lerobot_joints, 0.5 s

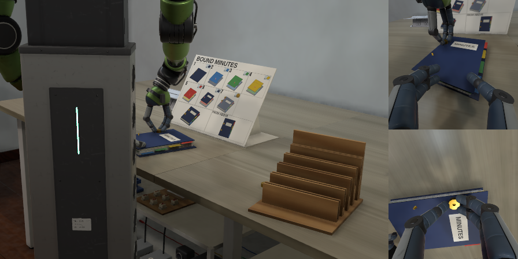R joints -2 14 54 34 -88 56, 475 -149 43, 1 -2 -100, 48 -88 2, 12, tips 0 -16 145, 12 14 147, -12 13 147. L joints -50 -12 57 126 -31 -43, 318 -78 42, 76 -51 -40, -60 -79 -15, 50, tips 0 34 146, 12 -33 147, -12 -33 147. Torso joints 795. Base. Camera -1341 -255 565, 96 -1 -28, -1 -100 2
{"right_j1.pos": -1.9, "right_j2.pos": 13.6, "right_j3.pos": 54.3, "right_j4.pos": 34.0, "right_j5.pos": -88.2, "right_j6.pos": 55.9, "right_grip.pos": 10, "right_thumb_x.pos": 0.0, "right_thumb_y.pos": -15.8, "right_thumb_z.pos": 145.3, "right_index_x.pos": 11.5, "right_index_y.pos": 13.7, "right_index_z.pos": 147.1, "right_middle_x.pos": -11.5, "right_middle_y.pos": 13.4, "right_middle_z.pos": 147.1, "left_j1.pos": -50.0, "left_j2.pos": -12.1, "left_j3.pos": 56.5, "left_j4.pos": 125.6, "left_j5.pos": -31.1, "left_j6.pos": -42.6, "left_grip.pos": 40, "left_thumb_x.pos": 0.0, "left_thumb_y.pos": 34.5, "left_thumb_z.pos": 145.6, "left_index_x.pos": 11.5, "left_index_y.pos": -32.8, "left_index_z.pos": 146.7, "left_middle_x.pos": -11.5, "left_middle_y.pos": -32.9, "left_middle_z.pos": 146.8, "t1.pos": 795.4, "forward.pos": 0.0, "left.pos": 0.0, "turn_left.pos": 0.0}

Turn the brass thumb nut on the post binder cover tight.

{"right_j1.pos": -1.1, "right_j2.pos": 10.5, "right_j3.pos": 58.2, "right_j4.pos": 38.6, "right_j5.pos": -80.5, "right_j6.pos": 68.0, "right_grip.pos": 0, "right_thumb_x.pos": 0.0, "right_thumb_y.pos": 13.5, "right_thumb_z.pos": 127.6, "right_index_x.pos": 11.5, "right_index_y.pos": -11.6, "right_index_z.pos": 133.8, "right_middle_x.pos": -11.5, "right_middle_y.pos": -11.2, "right_middle_z.pos": 133.8, "left_j1.pos": -50.2, "left_j2.pos": -12.1, "left_j3.pos": 56.2, "left_j4.pos": 125.0, "left_j5.pos": -30.1, "left_j6.pos": -42.3, "left_grip.pos": 42, "left_thumb_x.pos": 0.0, "left_thumb_y.pos": 36.9, "left_thumb_z.pos": 146.3, "left_index_x.pos": 11.5, "left_index_y.pos": -32.9, "left_index_z.pos": 146.7, "left_middle_x.pos": -11.5, "left_middle_y.pos": -33.7, "left_middle_z.pos": 146.9, "t1.pos": 794.8, "forward.pos": 0.1, "left.pos": 0.1, "turn_left.pos": 0.0}
